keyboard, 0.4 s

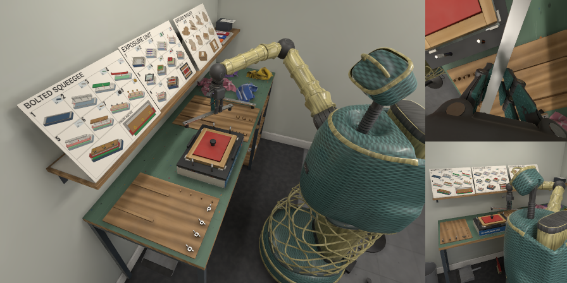R 37 761 1116, 0 100 1, -57 0 82, 24. Camera 937, 1 68 74, 100 -2 0

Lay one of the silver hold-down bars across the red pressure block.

> a23 r29 s80 q16 x23
